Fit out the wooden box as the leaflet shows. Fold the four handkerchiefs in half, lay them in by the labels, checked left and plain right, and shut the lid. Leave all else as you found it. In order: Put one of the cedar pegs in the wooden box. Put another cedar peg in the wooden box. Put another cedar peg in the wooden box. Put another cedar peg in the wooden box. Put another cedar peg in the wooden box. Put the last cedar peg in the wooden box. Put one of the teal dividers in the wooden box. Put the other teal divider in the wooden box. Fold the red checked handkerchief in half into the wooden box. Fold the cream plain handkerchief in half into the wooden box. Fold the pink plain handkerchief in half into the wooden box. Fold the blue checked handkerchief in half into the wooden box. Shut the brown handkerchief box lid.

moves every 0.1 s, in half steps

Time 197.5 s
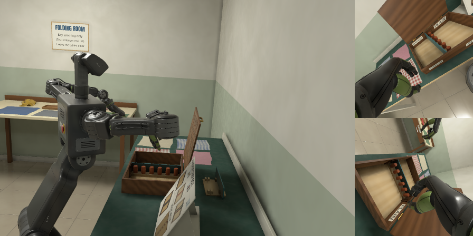C513 R482632636536592516460500592018t516530625i524563625m506563625r490540566l479539560e494576537 L412633734500600500400500503030t515475625i523431626m506430626r490459566l479461560e316575721

R518464416499486501500
R518462416497486503500
R519460418499488501500
R522460418499490501500
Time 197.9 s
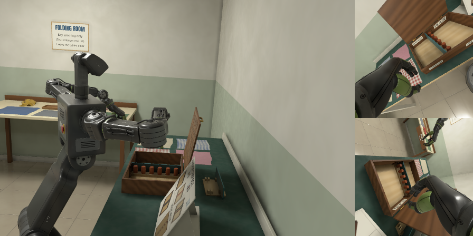C513 R486624619533592519452499588018t516530625i524563625m506563625r490540566l479539560e482579517 L412633734500600500400500503030t515475625i523431626m506430626r490459566l479461560e316575721

R523462419499492501500
R523460419497494500500
R525458421497496500500
R525458421499496501500
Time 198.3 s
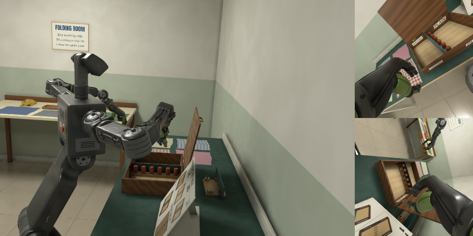C513 R490615602532593520448499585018t516530625i524563625m506563625r490540566l479539560e470584504 L412633733500600500400500503030t515475625i523431626m506430626r490459566l479461560e316575721

R525460421499496501500
R525460421497496500500
R530460423
R537462427497498500500
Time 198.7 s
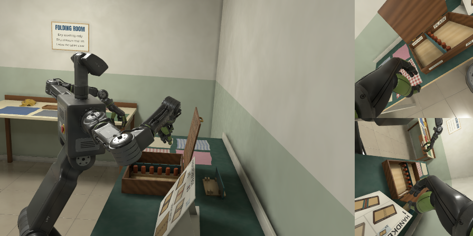C513 R496606585531593521446499584018t516530625i524563625m506563625r490540566l479539560e462588498 L412633733500600500400500503030t515475625i523431626m506430626r490459566l479461560e316575721

R546468433
R557474439
R566478444
R569480450
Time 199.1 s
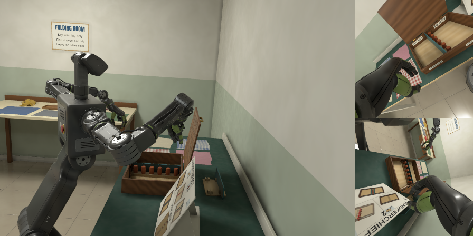C513 R508601573531593521445499584018t516530625i524563625m506563625r490540566l479539560e461588498 L412633733500600500400500503030t515475625i523431626m506430626r490459566l479461560e316575721

R558484461
R539488471
R520492486
R506496494
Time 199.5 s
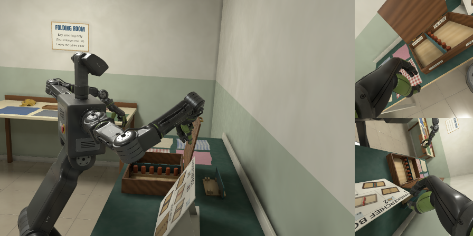C513 R516599567531593521445499584018t516530625i524563625m506563625r490540566l479539560e464586500 L412633733500600500400500503030t515475625i523431626m506430626r490459566l479461560e316575721

hold
hold
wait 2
R500500503
hold
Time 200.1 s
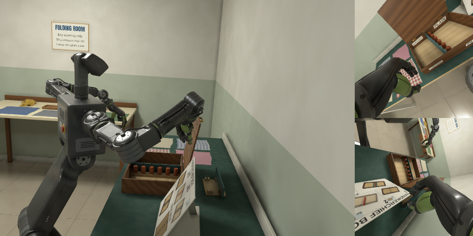C513 R516599568531593521445500584018t516530625i524563625m506563625r490540566l479539560e464586500 L412633733500600500400500503030t515475625i523431626m506430626r490459566l479461560e316575721

hold
hold
B502500500
B511502500
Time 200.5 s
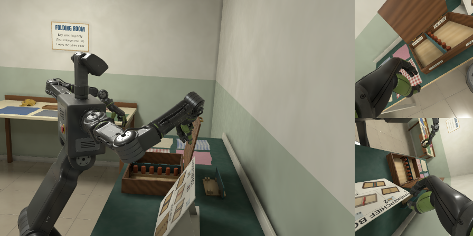C513 R516599568531593521445500584018t516530625i524563625m506563625r490540566l479539560e465586500 L413633733500600500400500503030t515475625i523431626m506430626r490459566l479461560e316575721

B524504500
B536507500
B546508500
B552509500
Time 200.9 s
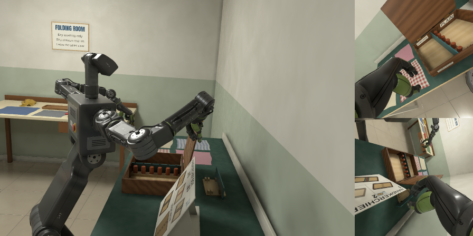C513 R529599579531593521445500584018t516530625i524563625m506563625r490540566l479539560e476586510 L426633744500600500400500503030t515475625i523431626m506430626r490459566l479461560e327575731

B555509500
B553510500
B548509500
B540507500
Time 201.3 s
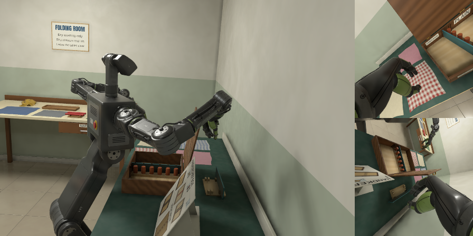C513 R547600594531593520445500584018t516530625i524563625m506563625r490540566l479539560e493586524 L444633759500600500400500503030t515475625i523431626m506430626r490459566l479461560e345575745

B530505500
B518503500
hold
hold
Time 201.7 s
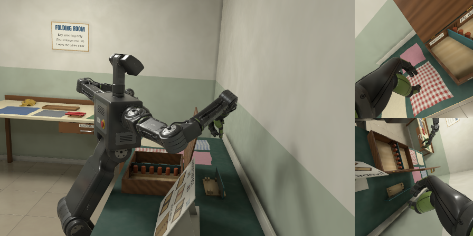C513 R552599598531593520445500584018t516530625i524563625m506563625r490540566l479539560e500586529 L449633763500600500400500503030t515475625i523431626m506430626r490459566l479461560e351574750

hold
R500498500
hold
hold
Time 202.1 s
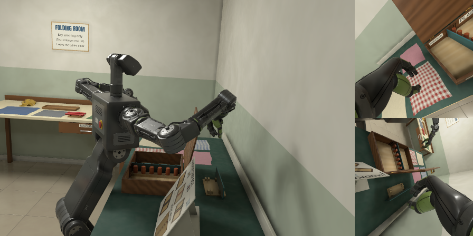C513 R551599597531593521445500584018t516530625i524563625m506563625r490540566l479539560e500586529 L448633763500600500400500503030t515475625i523431626m506430626r490459566l479461560e351575750

hold
hold
hold
hold
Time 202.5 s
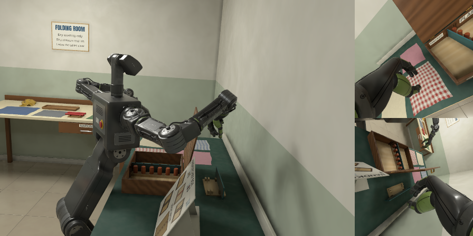C513 R552599597531593520445500584018t516530625i524563625m506563625r490540566l479539560e500586530 L448633763500600500400500503030t515475625i523431626m506430626r490459566l479461560e351575750

R500502503500498500500
R509510511499492499500
R519524527499482499500
R527542541499472499500
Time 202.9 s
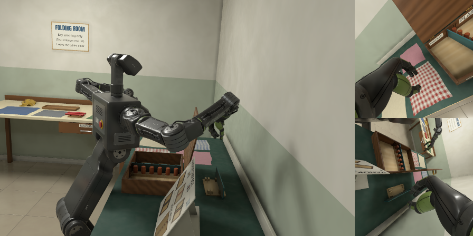C513 R554603601530593523438501578018t516530625i524563625m506563625r490540566l479539560e503585531 L448633763500600500400500503030t515475625i523431626m506430626r490459566l479461560e351575750

R533560552497464497500
R536578560497458497500
R535592568499452496500e563486562
R530606569499450496500e562484569
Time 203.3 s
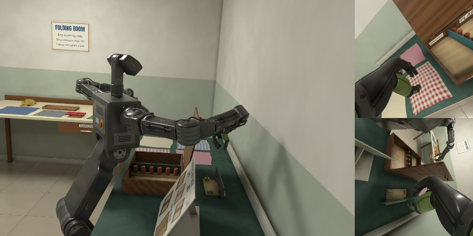C513 R562621615522593530416503554018t516530625i524563625m506563625r490540566l479539560e515583542 L448633763500600500400500503030t515475625i523431626m506430626r490459566l479461560e351575750

R523612565500450494500e557492573
R513614558501452493500e555504576
R505608549501454493500e546510573
R500596540503458494500e537512568
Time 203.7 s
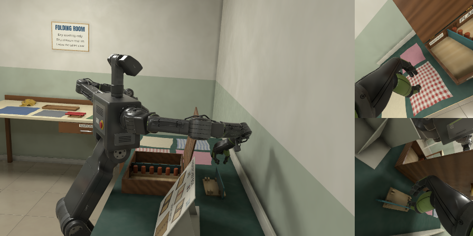C513 R564646627514592537402506521018t516530625i524563625m506563625r490540566l479539560e527582558 L448633763500600500400500503030t515475625i523431626m506430626r490459566l479461560e351575750

R497580528503466494500e530514558
R497560520503474494500e519514541
R497538511501484496500e513508530
R496516504501492499500e506502514
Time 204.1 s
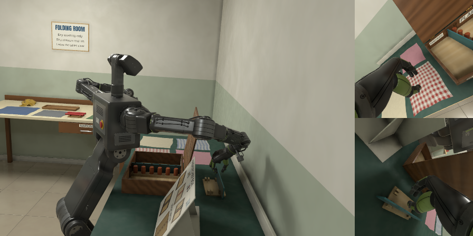C513 R563658631509591540400508504018t516530625i524563625m506563625r490540566l479539560e532585568 L448633763500600500400500503030t515475625i523431626m506430626r490459566l479461560e351575750

Re503500506
hold
hold
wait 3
R499498496
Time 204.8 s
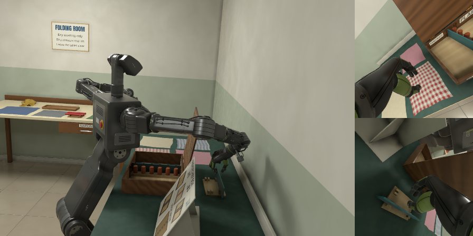C513 R563658632509591541400508504018t516530625i524563625m506563625r490540566l479539560e532585569 L448633763500600500400500503030t515475625i523431626m506430626r490459566l479461560e351575750

hold
hold
hold
R504508516501498499500t499494500i500507500m500506500e507514515
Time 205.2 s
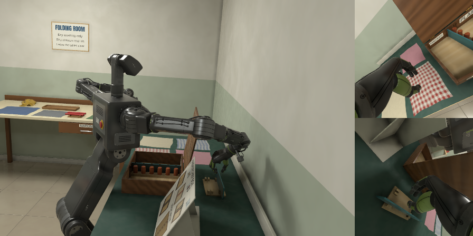C513 R564658631510591541400509504018t516530625i524563625m506563625r490540566l479539560e532585568 L448633763500600500400500503030t515475625i523431626m506430626r490459566l479461560e351575750

R510520535503498497500e513530530
R516534552506496497500e515542548
R519540561506494497500e513548558
R520542562507494496500
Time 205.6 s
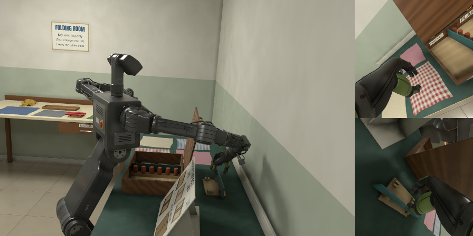C513 R567666644509589544401510501030t515524625i524569625m506569625r490540566l479539560e535593578 L448633763500600500400500503030t515475625i523431626m506430626r490459566l479461560e351575750

R518546559507496496500
R512554551
R506560540501498499500
R503552525
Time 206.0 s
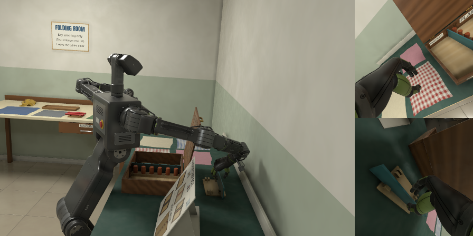C513 R570678654509588547401511499030t515524625i524569625m506569625r490540566l479539560e536602592 L448633763500600500400500503030t515475625i523431626m506430626r490459566l479461560e351575750

R500536514
R499518504
hold
R499498499501500499500
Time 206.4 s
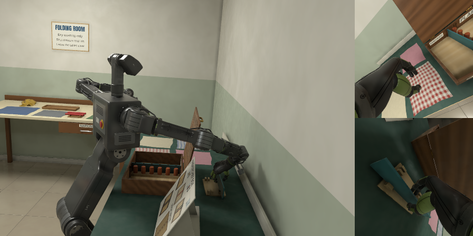C513 R570682655510588547401512499030t515524625i524569625m506569625r490540566l479539560e535606596 L448633763500600500400500503030t515475625i523431626m506430626r490459566l479461560e351575750

hold
Rt500507500i500496500m500495500
hold
Rt500506500i500496500m500495500
